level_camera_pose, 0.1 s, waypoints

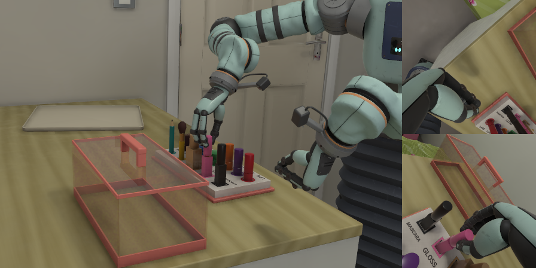R 26 292 991, 0 100 0, -73 0 -69, 10, tips 13 29 104, 20 53 105, 5 51 105. L 150 279 787, -53 25 81, -16 -97 19, 0, tips 10 -33 104, 18 -38 104, 3 -42 105. Base. Camera 1195, 1 27 96, 100 -4 0
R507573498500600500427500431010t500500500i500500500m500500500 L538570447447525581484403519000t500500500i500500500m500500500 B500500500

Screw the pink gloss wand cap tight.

R507573498501600501413501450000t502514495i499493498m500493497 L538570447447526581483403520000t501498499i501498500m500501499 B500501500
